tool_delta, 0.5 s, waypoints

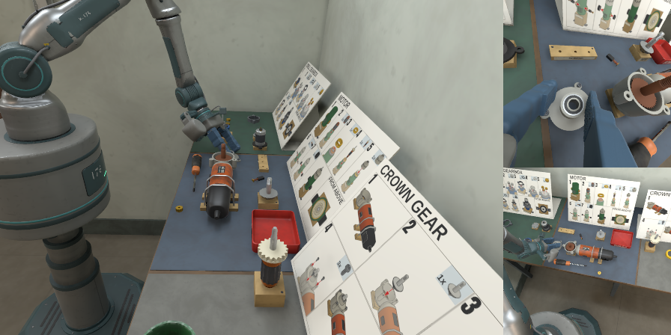R -62 481 972, 58 70 -41, -47 -12 -87, 49. Base. Camera 513, 2 48 88, 100 -4 0

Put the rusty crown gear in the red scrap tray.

R570516430 B500500500
